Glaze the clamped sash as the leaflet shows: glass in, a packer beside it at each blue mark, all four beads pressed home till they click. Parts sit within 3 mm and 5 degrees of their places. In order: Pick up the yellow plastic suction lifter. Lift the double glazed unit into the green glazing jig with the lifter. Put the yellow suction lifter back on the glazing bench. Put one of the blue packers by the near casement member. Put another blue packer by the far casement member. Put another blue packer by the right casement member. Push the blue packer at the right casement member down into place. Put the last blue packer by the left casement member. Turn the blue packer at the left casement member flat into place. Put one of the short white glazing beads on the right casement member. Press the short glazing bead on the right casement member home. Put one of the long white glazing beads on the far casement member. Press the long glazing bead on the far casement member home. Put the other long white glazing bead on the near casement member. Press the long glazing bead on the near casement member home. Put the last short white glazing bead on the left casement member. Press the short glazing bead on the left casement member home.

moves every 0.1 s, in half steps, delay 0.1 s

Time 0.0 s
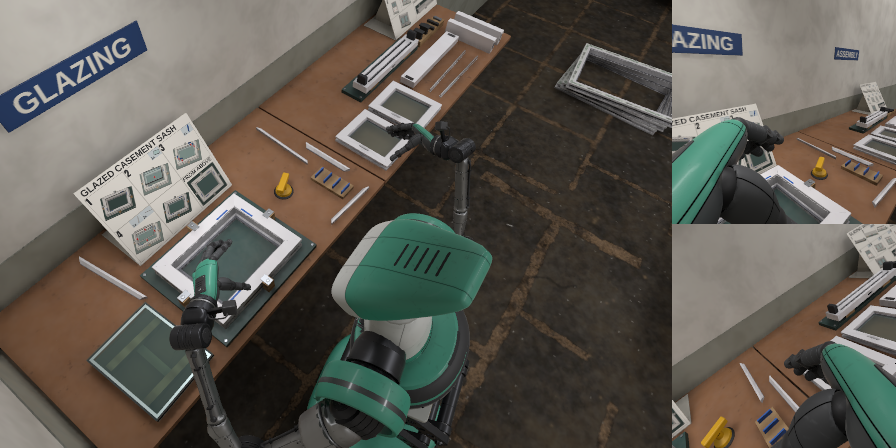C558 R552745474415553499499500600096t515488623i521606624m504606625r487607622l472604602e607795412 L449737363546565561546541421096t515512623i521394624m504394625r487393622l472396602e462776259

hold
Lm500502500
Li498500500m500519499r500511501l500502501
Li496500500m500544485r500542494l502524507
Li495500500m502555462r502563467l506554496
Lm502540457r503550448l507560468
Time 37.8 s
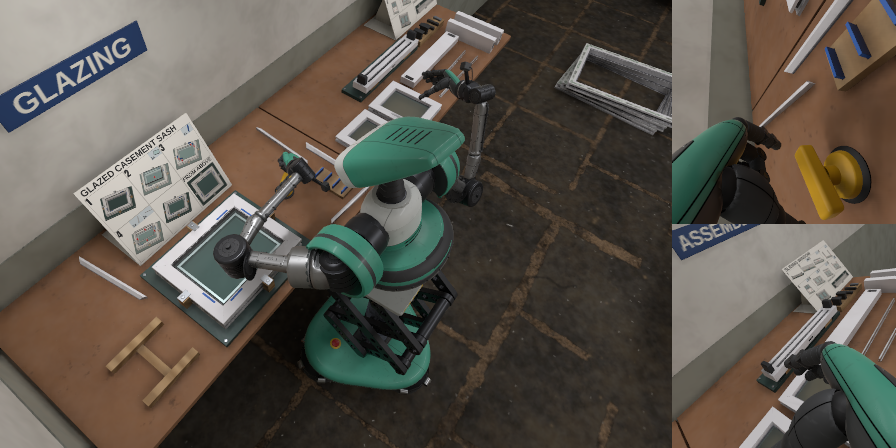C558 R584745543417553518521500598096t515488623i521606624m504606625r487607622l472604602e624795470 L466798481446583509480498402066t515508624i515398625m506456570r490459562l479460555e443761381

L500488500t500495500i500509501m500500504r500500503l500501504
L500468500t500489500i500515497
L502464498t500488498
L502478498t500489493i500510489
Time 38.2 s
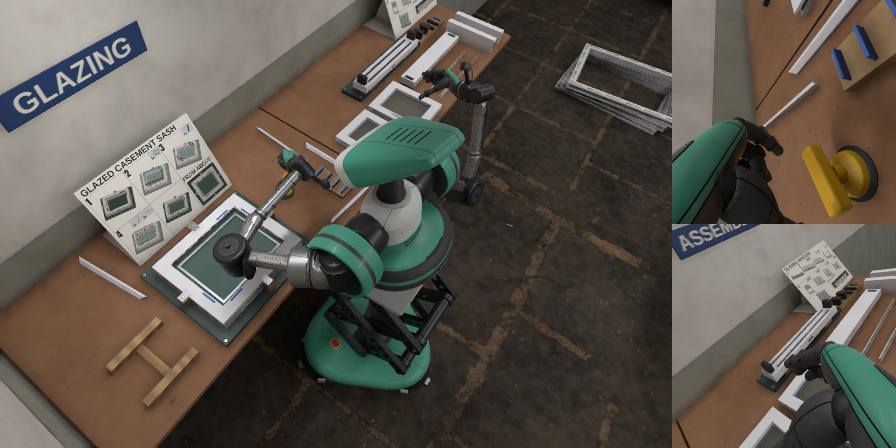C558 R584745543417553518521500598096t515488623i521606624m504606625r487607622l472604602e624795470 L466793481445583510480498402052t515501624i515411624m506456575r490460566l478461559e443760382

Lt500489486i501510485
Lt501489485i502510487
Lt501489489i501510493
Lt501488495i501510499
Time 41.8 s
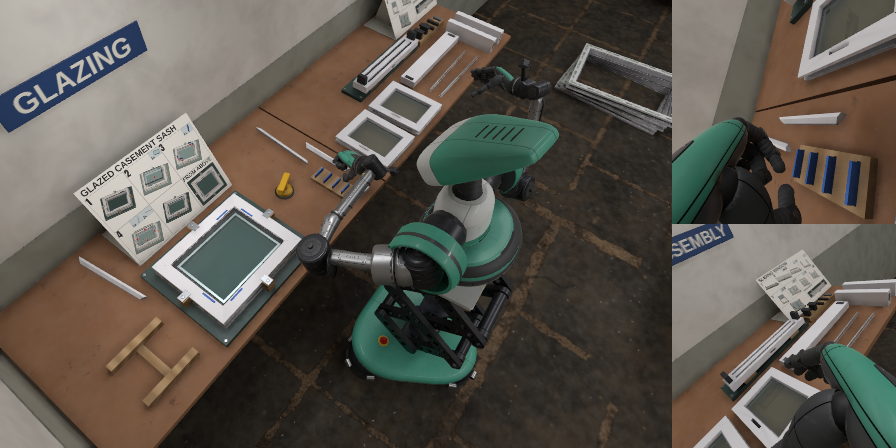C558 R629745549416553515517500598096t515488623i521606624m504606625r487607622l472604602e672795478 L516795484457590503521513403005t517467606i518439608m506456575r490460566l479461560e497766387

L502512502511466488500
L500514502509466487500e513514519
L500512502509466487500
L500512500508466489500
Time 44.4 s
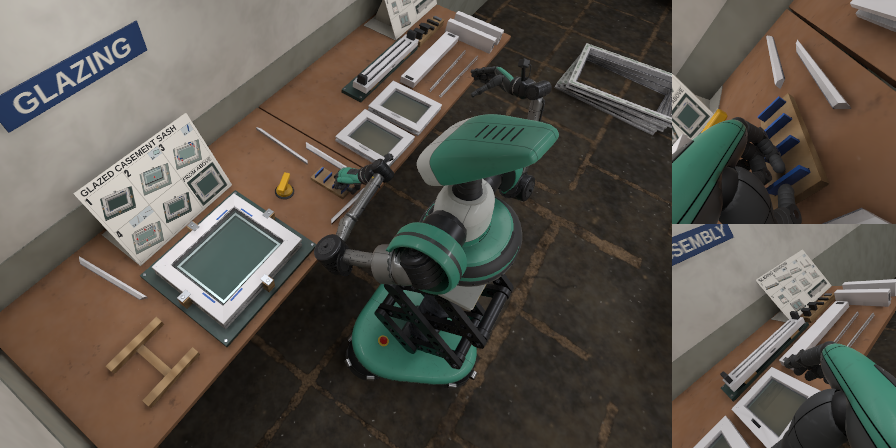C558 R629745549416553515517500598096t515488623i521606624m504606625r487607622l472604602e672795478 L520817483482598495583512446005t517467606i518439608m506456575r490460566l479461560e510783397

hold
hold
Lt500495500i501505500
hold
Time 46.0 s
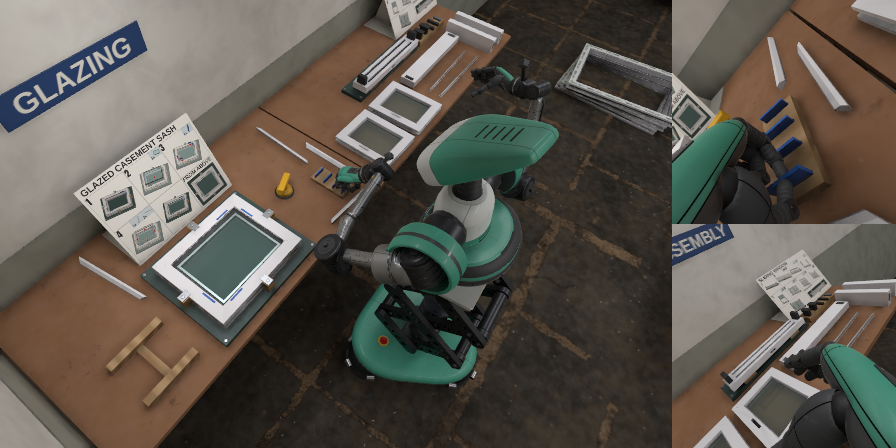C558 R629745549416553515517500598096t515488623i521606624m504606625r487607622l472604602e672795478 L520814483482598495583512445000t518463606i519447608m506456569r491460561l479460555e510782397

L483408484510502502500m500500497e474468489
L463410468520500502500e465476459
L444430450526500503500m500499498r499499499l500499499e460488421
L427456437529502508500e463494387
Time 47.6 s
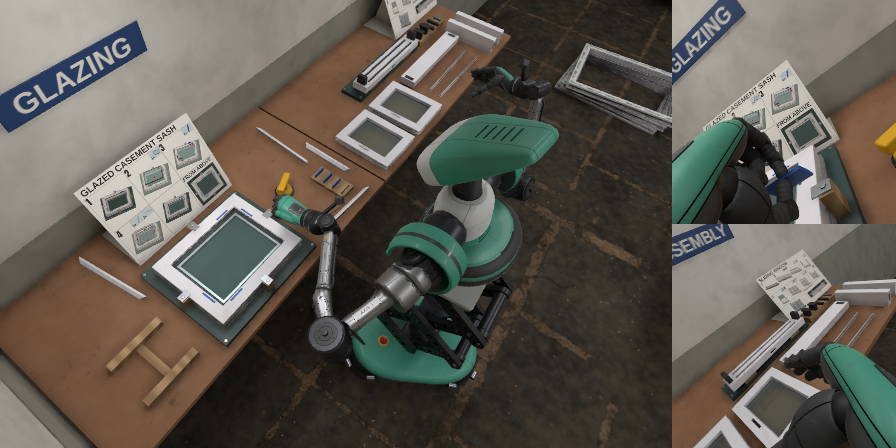C558 R629745549416553515517500598096t515488623i521606624m504606625r487607622l472604602e672795478 L465786434454583531570556456000t518463606i519447608m506455565r490458557l478459552e507757324

L442506413478494498500
L446506410477494493500
L449508408476494487500
L453512407477496483500
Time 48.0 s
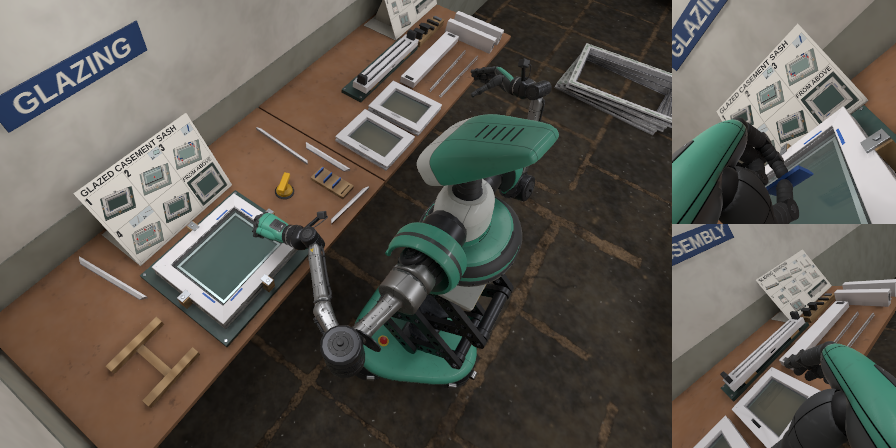C558 R629745549416553515517500598096t515488623i521606624m504606625r487607622l472604602e672795478 L452788413456589514575544451000t518463606i519447608m506455565r490457557l478459552e516743313

L453514407478496479500
L455516406478496477500
L455516406480498476500
L456516404485498475500
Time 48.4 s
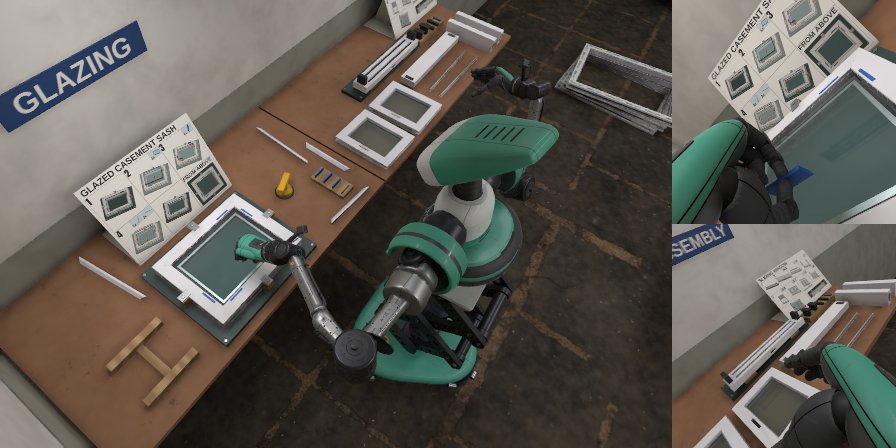C558 R629745549416553515517500598096t515488623i521606624m504606625r487607622l472604602e672795478 L443791395468595501581527448000t518463606i519447608m506455565r490457557l478459552e520738309

L458518412489498475500
L464522424492498480500
L474528446494498487500
L486530467497500493500
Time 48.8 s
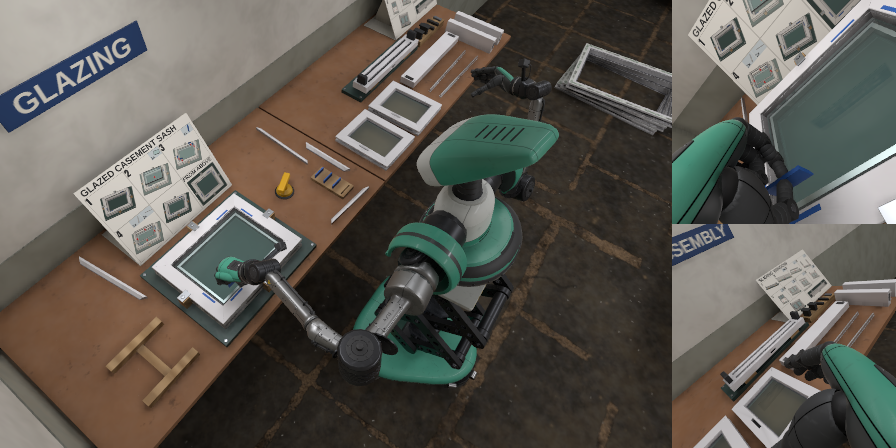C558 R629745549416553515517500598096t515488623i521606624m504606625r487607622l472604602e672795478 L435795377483598493585510448000t518463606i519447608m506455565r490457557l478459552e522735308

L495524485
L499512494
hold
hold
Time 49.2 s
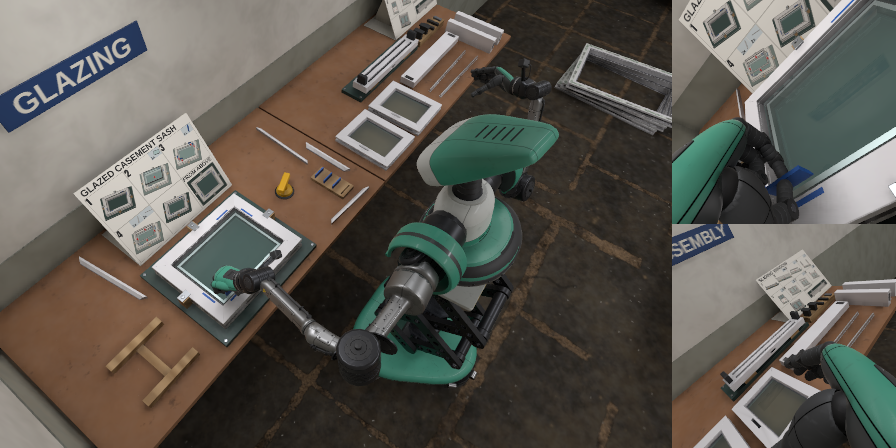C558 R629745549416553515517500598096t515488623i521606624m504606625r487607622l472604602e672795478 L434800374485599492585509447000t518463606i519447608m506455565r490457557l478459552e522735308

hold
L500506498502498502500
L501514496503496505500
L503518496
L503516496
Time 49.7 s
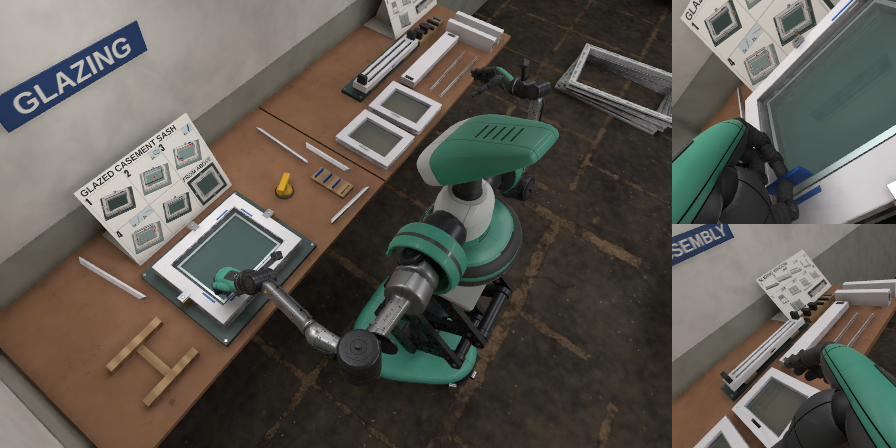C558 R629745549416553515517500598096t515488623i521606624m504606625r487607622l472604602e672795478 L434801374484598493585510449000t518463606i519447608m506455565r490457557l478459552e522735308

L505512497
L505510497
hold
L502502498
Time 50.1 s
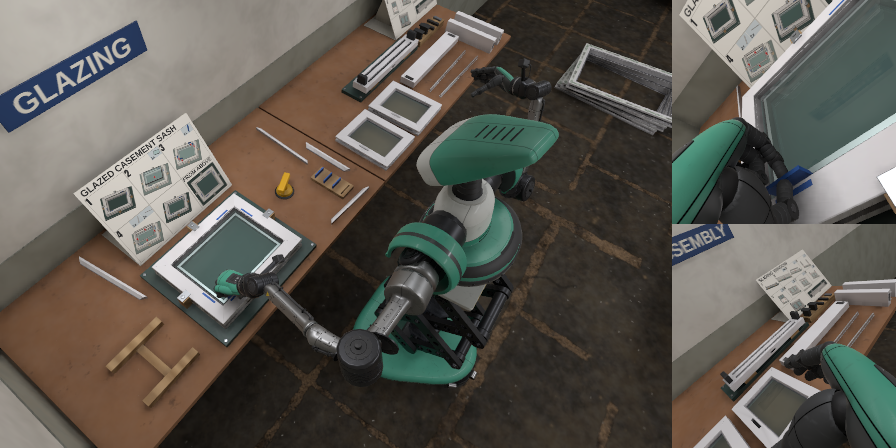C558 R629745549416553515517500598096t515488623i521606624m504606625r487607622l472604602e672795478 L435804373483598493585511449000t518463606i519447608m506455565r490457557l478459552e522735308

hold
hold
L502498500
L504498503
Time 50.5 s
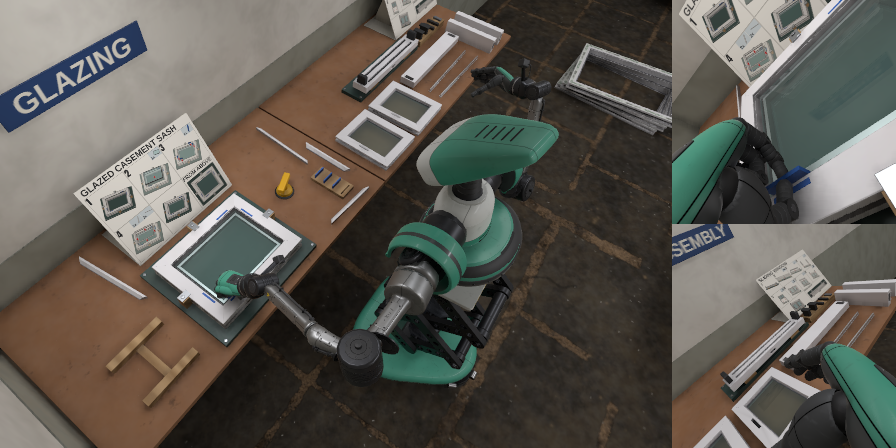C558 R629745549416553515517500598096t515488623i521606624m504606625r487607622l472604602e672795478 L435804373483598493585511449000t518463606i519447608m506455565r490457557l478459552e522735308

hold
hold
hold
Lt500498499i500502499
Lt501500500i500501500
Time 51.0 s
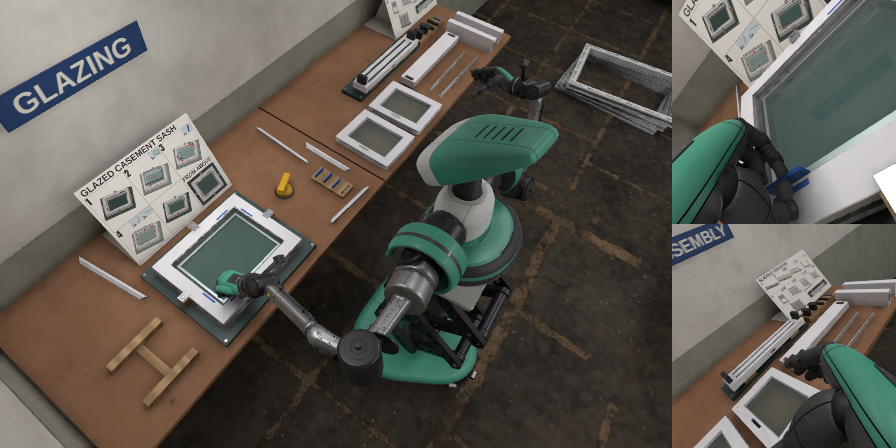C558 R629745549416553515517500598096t515488623i521606624m504606625r487607622l472604602e672795478 L435804373483598493585511449000t518463606i519447608m506455565r490457557l478459552e522735308

Lt500501500i500499500
Lt500502500i500498500
Lt500502500i500497500
Lt500503500i500497500
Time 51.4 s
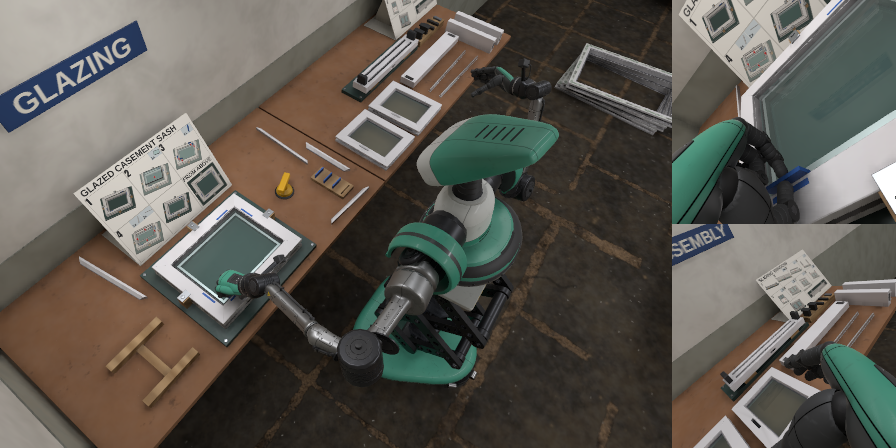C558 R629745549416553515517500598096t515488623i521606624m504606625r487607622l472604602e672795478 L436804373483598493585511449000t518464606i519445609m506455565r490457557l478459552e523735308

Lt500504500i499493499m500501504r500502503l500501501
Lt500502500m500500506r500502504l500500503
L500500500m500501507r500503504l500502505
Li500499500m500500505r500502503l500501503
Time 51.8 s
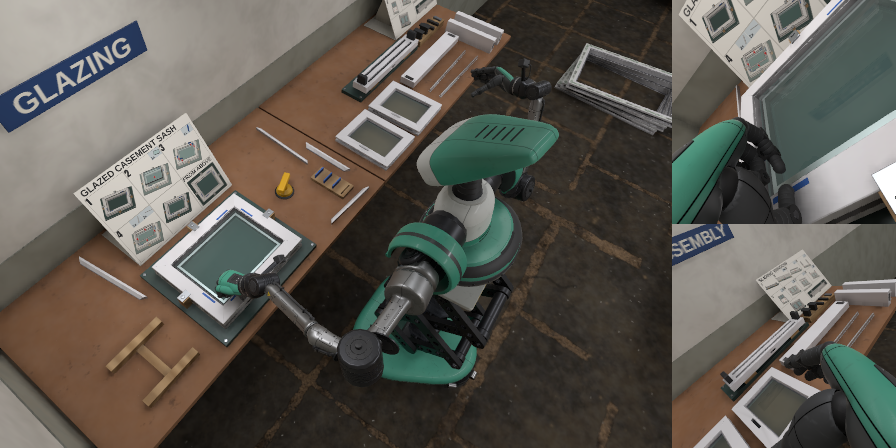C558 R629745549416553515517500598096t515488623i521606624m504606625r487607622l472604602e672795478 L436804373483598493585511449005t518468606i518439608m507456569r490459560l478459554e523734308

Lr500500502
Lm500500502r500500502l501500502
L500494500r500500502
L498482502r500500502
L484474511l500500502
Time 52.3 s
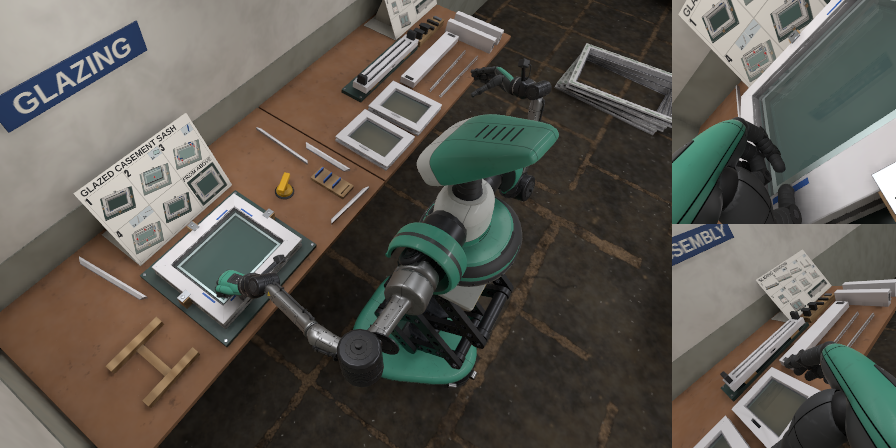C558 R629745549416553515517500598096t515488623i521606624m504606625r487607622l472604602e672795478 L436804373483598493585511449005t518468606i518438608m507457574r490461564l479460558e523734308

L462476527r500499501
L443480540r500499501
L437482543l500501500
L453486534
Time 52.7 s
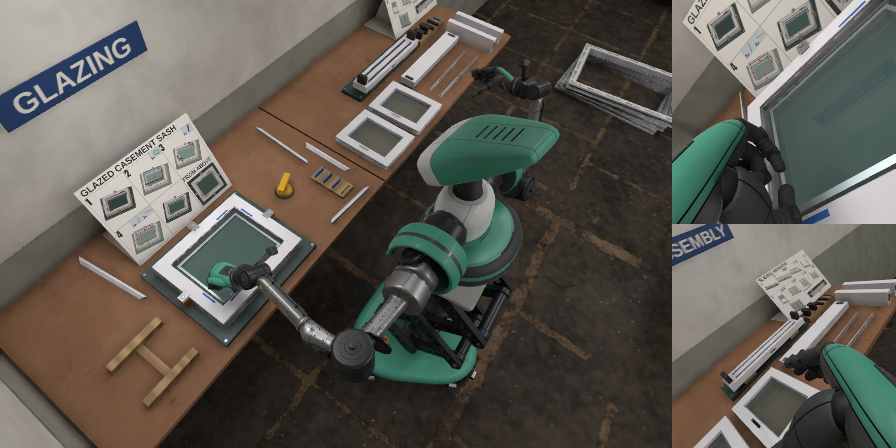C558 R629745549416553515517500598096t515488623i521606624m504606625r487607622l472604602e672795478 L429799378483598493585511449005t518468606i518438608m507457574r490460565l478460559e517741311

L478492518
L495498503
hold
L500500498
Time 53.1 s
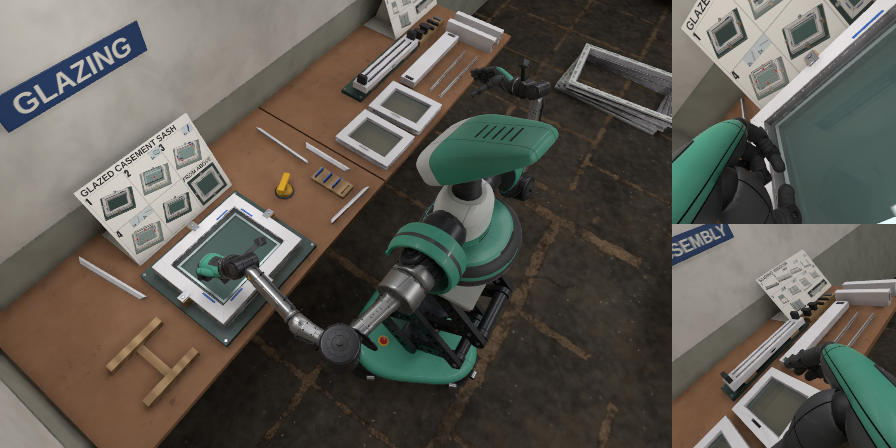C558 R629745549416553515517500598096t515488623i521606624m504606625r487607622l472604602e672795478 L422797383483598493585511449005t518468606i518438608m507457574r490460566l478461559e512747316

L500500500502500500500
L502498502
L515492517501500504500
L534486537502500509500
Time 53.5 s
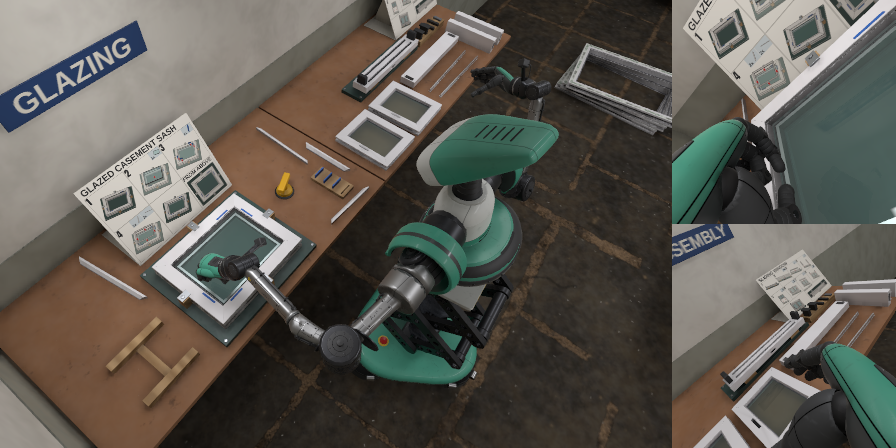C558 R629745549416553515517500598096t515488623i521606624m504606625r487607622l472604602e672795478 L422797383483598494585511449005t518468606i518438608m507457574r490460566l478461559e513746316

L554482559507502518500
L567480574510502522500
L573482584513504525500
L573482584517504526500
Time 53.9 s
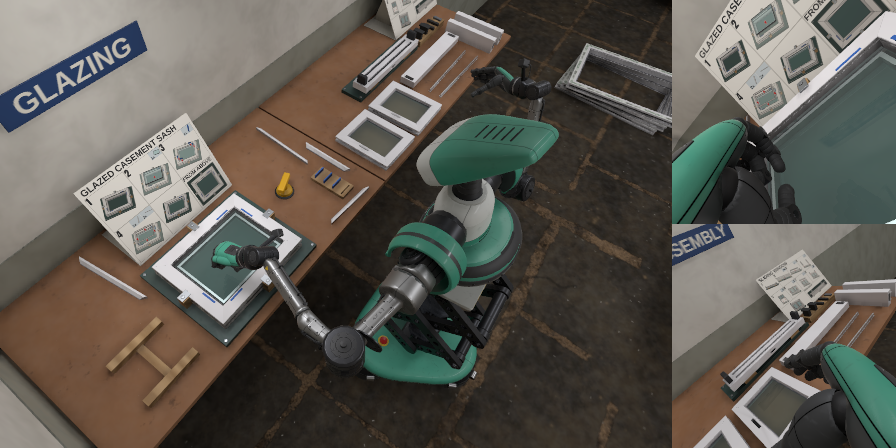C558 R629745549416553515517500598096t515488623i521606624m504606625r487607622l472604602e672795478 L432794394472596498583523449005t518468606i518438608m507457574r490460566l478461559e515744314

L573484584522504523500
L572484581524504521500
L571484583523504517500e483520515
L571488583524506513500e479532524
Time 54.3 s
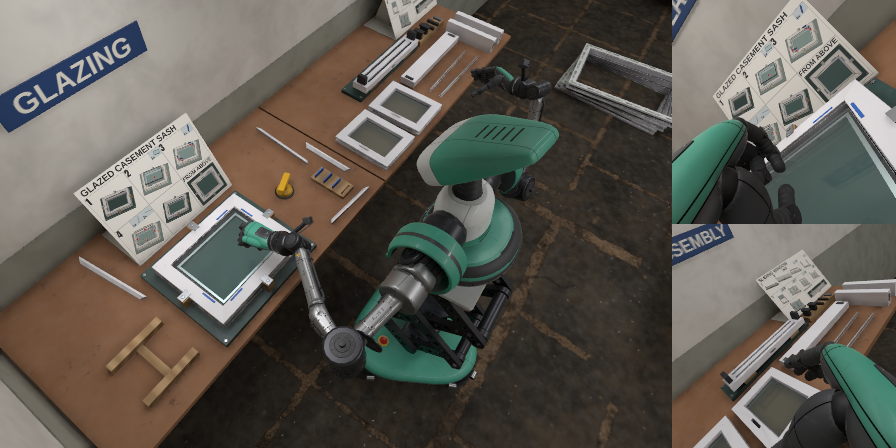C558 R629745549416553515517500598096t515488623i521606624m504606625r487607622l472604602e672795478 L447790412457589513576544451005t518468606i518438608m507457574r490460566l478461559e514746314

L569488585523506507500
L572498581520506500500
L569498583517506497500
L569502585514506492500
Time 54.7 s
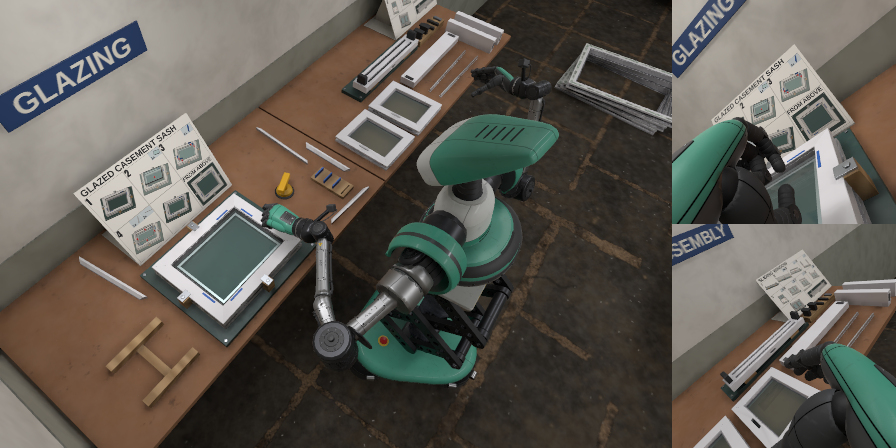C558 R629745549416553515517500598096t515488623i521606624m504606625r487607622l472604602e672795478 L463788430453584529571555456005t518468606i518438608m507457574r490460566l478461559e509754320

L569504585508504489500e469562575
L569506585501504486500
L569506587495504483500
L568512589490502480500
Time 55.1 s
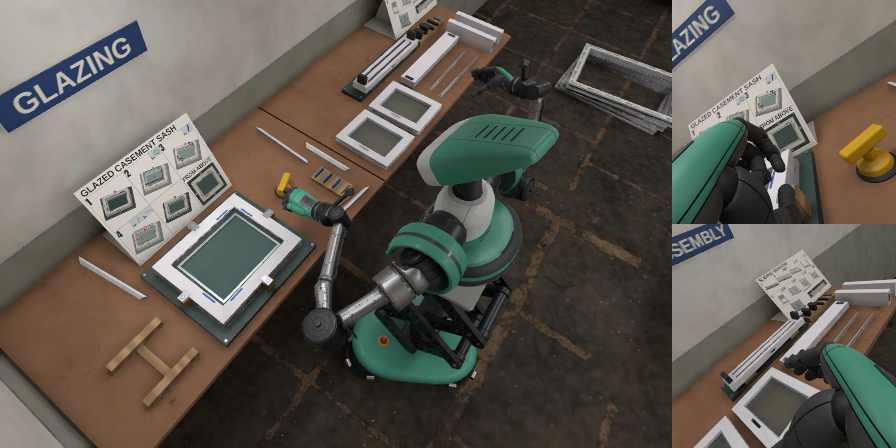C558 R629745549416553515517500598096t515488623i521606624m504606625r487607622l472604602e672795478 L478789449460585535573553457005t518468606i518438608m507457574r490460566l478461559e503768336

L568514589483502480500e480540633
L570516589477500481500e487526642
L570514591473500482500e499514651
L570516591469500484500e513506653
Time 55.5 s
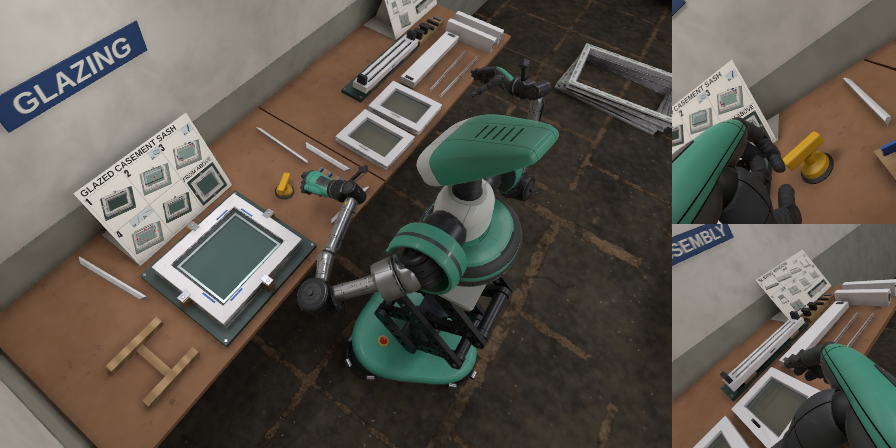C558 R629745549417553515517500598096t515488623i521606624m504606625r487607622l472604602e672795478 L493792467473593525579537451005t518468606i518438608m507457574r490460566l478461559e500777363

L568524589466500487500e527498646
L565536582467498490500e536496629
L549550561476498495500
L532562537484500497500
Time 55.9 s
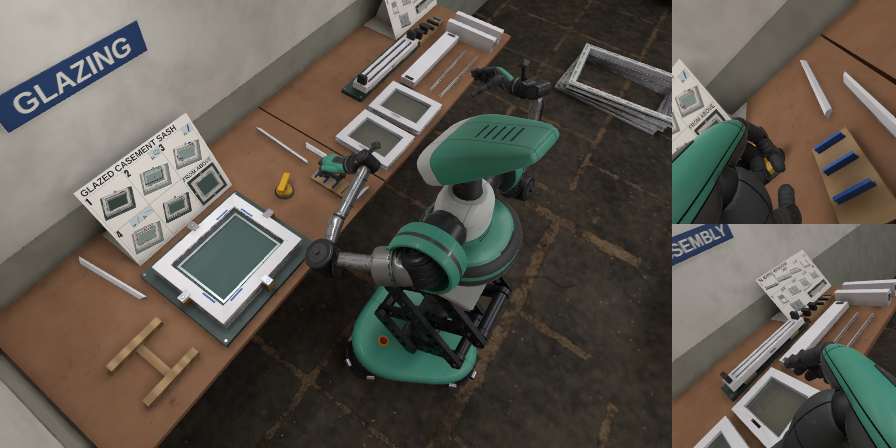C558 R629745549416553515517500598096t515488623i521606624m504606625r487607622l472604602e672795478 L507798484481598502582517446005t518468606i518438608m507457574r490460566l478461559e505777393

L513556517
L505544507
L502524500
hold
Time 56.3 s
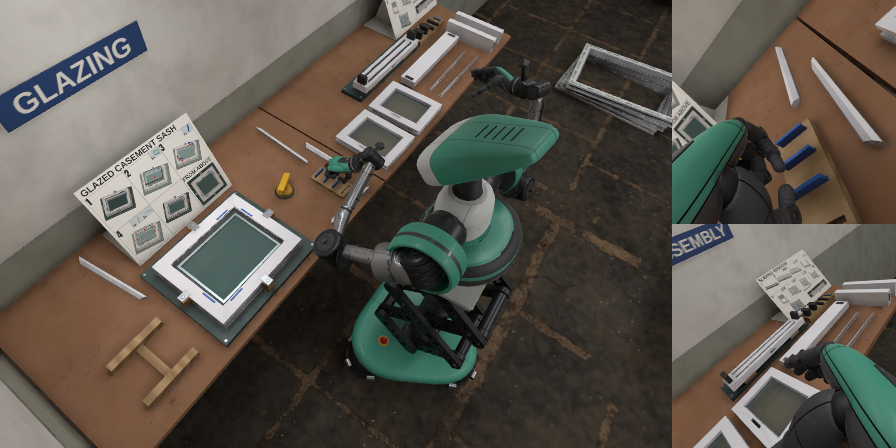C558 R629745549416553515517500598096t515488623i521606624m504606625r487607622l472604602e672795478 L511809489482598495583512445005t518468606i518438608m507457574r490460566l478461559e510780399

hold
L500500500
L500502500
L500510500
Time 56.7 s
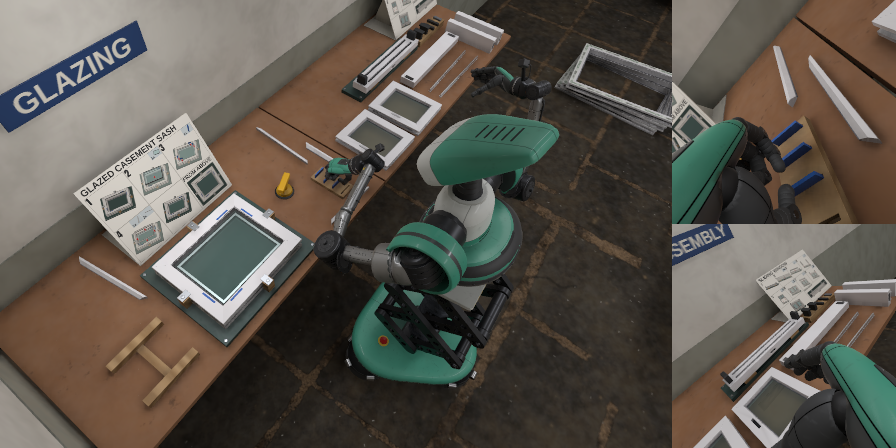C558 R629745549416553515517500598096t515488623i521606624m504606625r487607622l472604602e672795478 L512811489482598495583512445005t518468606i518438608m507457574r490460566l478461559e510780399

L502520502498500500500
L502522502
L502518500
L500514498
